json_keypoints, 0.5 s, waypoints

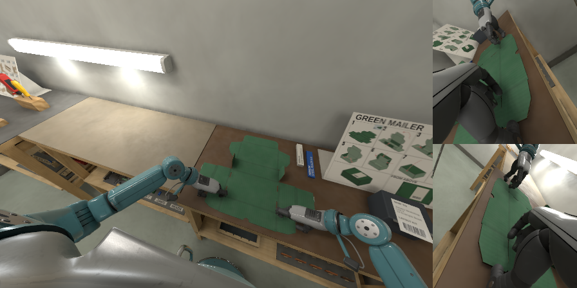R 359 -171 5, 5 16 -99, 24 96 17, 32, tips 15 14 108, 16 78 107, 6 43 74. L 359 117 5, 4 -16 -99, -23 96 -16, 32, tips 15 -13 108, 16 -78 108, 6 -44 74. Base. Head 19 47. Camera 129 26 587, 65 22 -73, 32 -95 0
{"right": {"points": [353.7, -190.5, 123.4, 352.9, -196.0, 0.8, 365.4, -146.1, 9.6], "thumb": [15.1, 13.6, 108.1], "index": [16.0, 77.9, 107.3], "middle": [6.0, 43.5, 74.1]}, "left": {"points": [354.2, 136.3, 123.7, 353.4, 142.6, 1.0, 365.6, 92.4, 9.6], "thumb": [15.5, -13.3, 108.0], "index": [15.9, -77.6, 107.7], "middle": [6.2, -43.7, 74.1]}, "base": [0.0, 0.0, 0.000], "head": [0.330, 0.818]}

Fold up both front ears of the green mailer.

{"right": {"points": [353.4, -175.9, 153.2, 354.6, -172.7, 31.9, 363.5, -137.8, 38.4], "thumb": [17.6, 18.8, 105.1], "index": [16.0, 78.1, 107.3], "middle": [6.0, 43.3, 73.9]}, "left": {"points": [354.2, 122.0, 153.5, 355.2, 119.5, 32.0, 364.0, 83.8, 38.6], "thumb": [16.1, -18.2, 106.1], "index": [15.5, -77.9, 107.0], "middle": [6.6, -43.7, 74.1]}, "base": [-0.2, -0.3, 0.000]}
